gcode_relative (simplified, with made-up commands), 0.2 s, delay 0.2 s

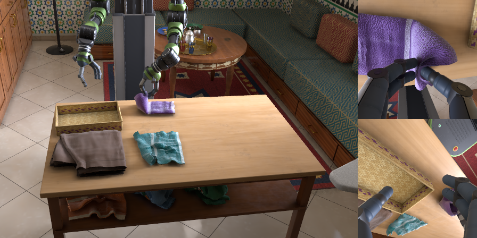R 348 -259 167, 12 21 -97, -76 64 4, 78, tips 0 -48 145, 12 47 146, -12 47 147. L 377 26 90, -2 -18 -98, -12 -98 18, 4, tips 0 13 145, 12 -8 147, -12 -9 146. Base. Camera 2165 -214 1036, -83 19 -52, 20 98 5

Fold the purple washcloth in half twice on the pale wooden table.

T1 G91 G1 X0.0 Y0.0 Z0.0 A0.0 B0.0 C0.0 S77.9
T2 G91 G1 X0.9 Y8.4 Z0.1 A-2.3 B0.4 C0.0 S0.0
